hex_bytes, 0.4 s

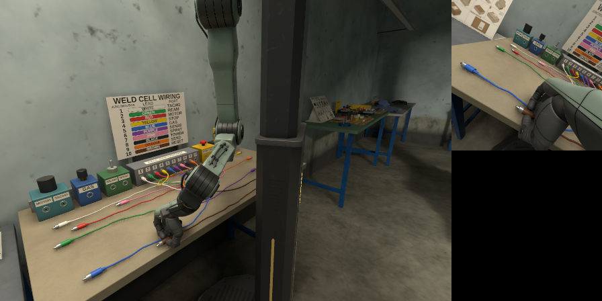R -190 460 541, -10 99 -10, -70 0 71, 3, tips 23 44 129, 23 79 129, 8 53 90, -13 48 80. Base. Camera 458, -1 30 95, 100 3 0

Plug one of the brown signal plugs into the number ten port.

800800800800800800FAB800811801800800800800800800800800800800800800
